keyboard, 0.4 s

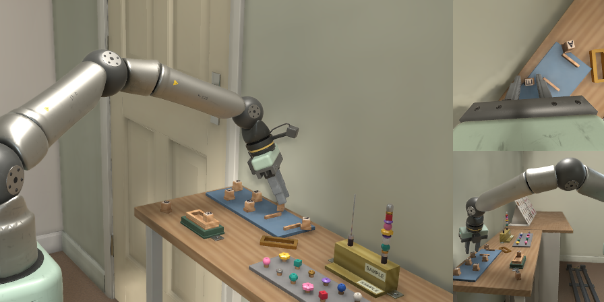R 154 577 1489, 42 90 -10, -24 0 -97, 32. Camera 622, 1 30 95, 100 -3 0

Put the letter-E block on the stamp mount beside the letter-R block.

> f8 x8
